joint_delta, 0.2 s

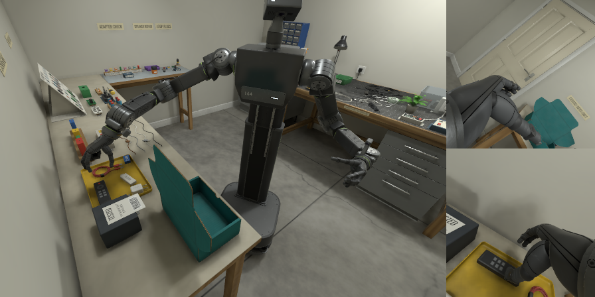R joints 37 55 -33 78 37 -52 51, 624 -463 131, 23 10 -97, 84 -53 15, 56, tips 13 5 104, 20 73 106, 5 74 105, -9 34 56, -18 33 50. L joints -36 19 38 113 128 -52 5, 345 343 193, 42 -90 11, -91 -42 4, 81, tips 13 10 103, 18 -89 104, 3 -89 105, -11 -90 102, -24 -88 86. Torso joints 765. Base. Camera 1003 146 627, -78 -28 -57, -37 93 4

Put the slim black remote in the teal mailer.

R547433477369485533448487t500513500i500495500m500495499r500500498l500500499 L499499501500501499499500 B500500500
